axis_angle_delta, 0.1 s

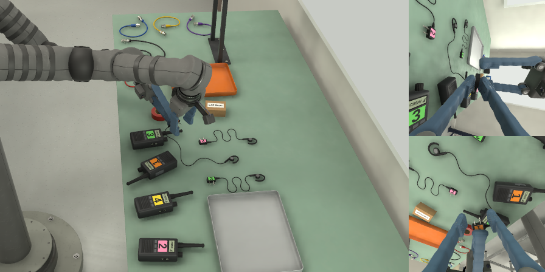R 637 -230 931, -3 32 -95, -80 -57 -17, 42. L 614 -195 924, 37 -88 -28, -5 -33 94, 8. Camera 403 -1321 1911, 20 71 -68, 97 -22 6

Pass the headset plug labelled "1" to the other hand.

right position: 0.1 -1.3 2.2; rotation: -0.27 -0.14 0.95 5.9
left position: -3.3 1.0 0.1; rotation: -0.52 0.15 -0.84 5.7; gripper: 0.0
